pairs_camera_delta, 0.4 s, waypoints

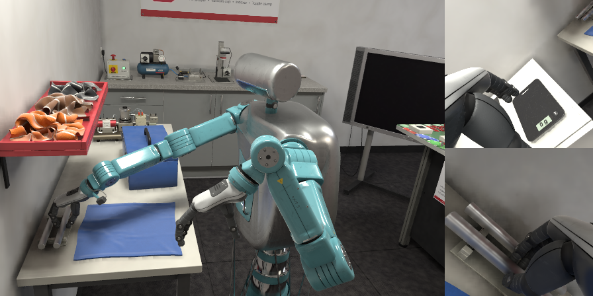R -521 251 1267, -25 91 32, -95 -17 -27, 16, tips 15 34 124, 21 64 126, 4 65 125. L -29 187 822, -6 93 37, 98 -2 20, 96, tips 15 12 123, 21 -106 124, 4 -106 125. Base. Camera 768, 6 -93 -37

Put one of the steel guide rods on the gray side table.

R: position x=+0 y=-3 z=-1 grip=-15 thumb thumb_x=+4 thumb_y=+30 thumb_z=-14 index index_x=-1 index_y=-22 index_z=-9 middle middle_x=+0 middle_y=-12 middle_z=-5 | L: position x=+1 y=+0 z=+0 rotation rx=-0.1 ry=-0.1 rz=+0.1 | base forward=+0 left=-1 turn_left=+0.0
